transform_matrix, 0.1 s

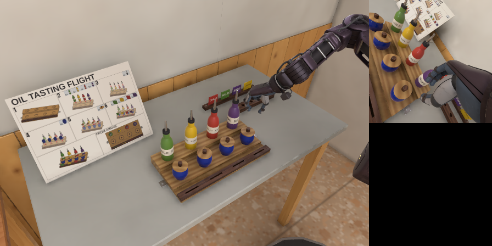R 474 -55 157, 2 0 -100, 96 28 2, 26, tips 13 20 104, 20 58 105, 5 58 105, -8 34 53, -18 33 47. Base. Camera 140 679 766, 51 -55 -66, -73 -68 0
matrix: -0.278 0.960 0.016 0.474 0.961 0.278 0.001 -0.055 -0.004 0.015 -1.000 0.157; gripper: 0.026; thumb: 0.013 0.020 0.104; index: 0.020 0.058 0.105; middle: 0.005 0.058 0.105; ring: -0.008 0.034 0.053; little: -0.018 0.033 0.047
base: 0.000 0.000 0.000

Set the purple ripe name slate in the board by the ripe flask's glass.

matrix: -0.192 0.981 0.010 0.492 0.981 0.192 0.001 -0.105 -0.001 0.010 -1.000 0.178; gripper: 0.025; ring: -0.008 0.034 0.055; little: -0.018 0.033 0.048
